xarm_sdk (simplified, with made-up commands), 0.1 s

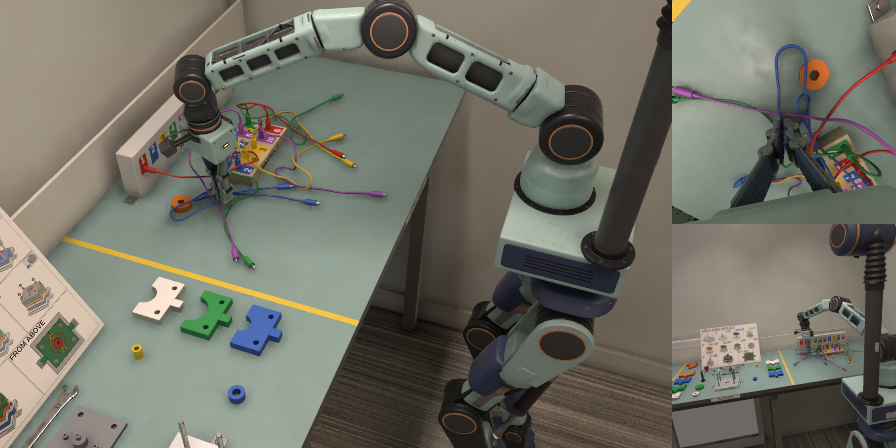R 654 156 962, -4 -10 -99, 94 -35 0, 2. Base. Camera 27 1138 1928, 27 -69 -68, -93 -36 0
arm.set_servo_cartesian([654.2, 155.6, 961.8, 180.0, 6.4, 69.4])
arm.set_gripper_position(13)
base.move(0.0, 0.0, 0.0)

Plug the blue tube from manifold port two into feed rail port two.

arm.set_servo_cartesian([654.2, 155.6, 963.8, 180.0, 6.3, 69.4])
arm.set_gripper_position(0)
base.move(0.1, 0.0, 0.0)
